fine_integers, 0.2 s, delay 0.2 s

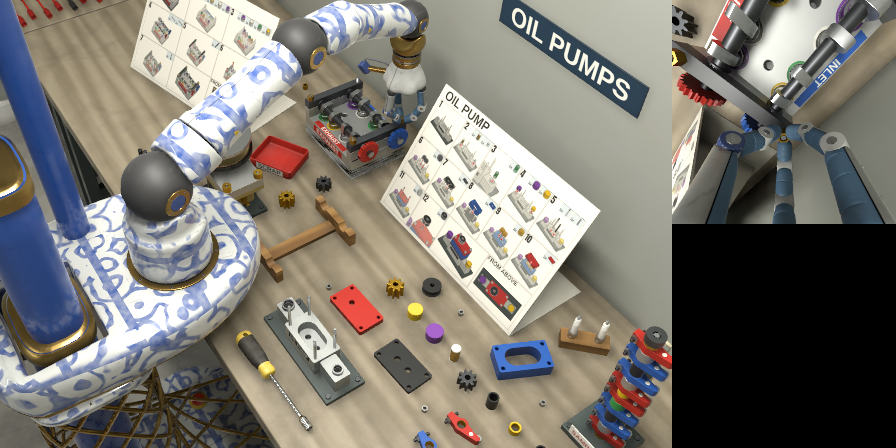R 678 147 116, 0 0 -100, 99 16 0, 7, tips 0 -12 146, 10 6 146, -10 7 146. Base. Camera -187 -869 1236, 38 55 -74, 83 -56 1
67785,14699,11559,20370,23909,-63,749,0,-1184,14634,956,556,14623,-1030,678,14619,0,0,0

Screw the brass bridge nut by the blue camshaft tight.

67750,14618,11629,28519,13241,-57,0,0,73,13927,-630,-342,13596,432,-277,13629,0,0,-1
